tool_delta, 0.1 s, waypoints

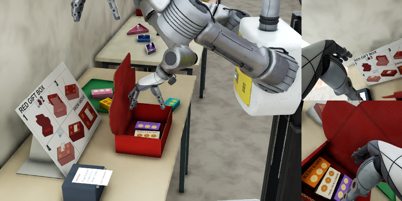R -15 740 1366, 2 99 10, -99 1 16, 100, tips 9 -8 134, 25 112 135, 7 103 135, -11 101 131. L -169 352 1247, 0 100 0, 100 0 6, 104, tips 9 10 133, 25 -112 135, 6 -113 135, -11 -113 131. Base. Camera 895, 0 46 89, 100 0 0

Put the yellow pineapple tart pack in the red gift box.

R486494447501489494498t500501500i500500500m500495500r500496500 L500500500500500500500 B500499500
